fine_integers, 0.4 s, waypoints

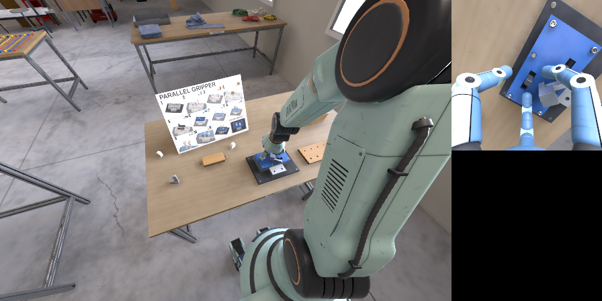R 369 -138 67, 21 -10 -97, -98 1 -21, 49, tips 0 -33 146, 28 17 146, -28 17 146. Base. Camera 41 187 658, 55 -19 -81, -32 -95 0
36918,-13800,6721,-21309,21739,-3417,4948,0,-3299,14648,2822,1650,14621,-2802,1655,14624,0,0,0

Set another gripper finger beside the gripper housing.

36921,-13783,12347,-21400,21627,-3427,4987,0,-3325,14642,2854,1670,14630,-2807,1671,14618,-1,1,0
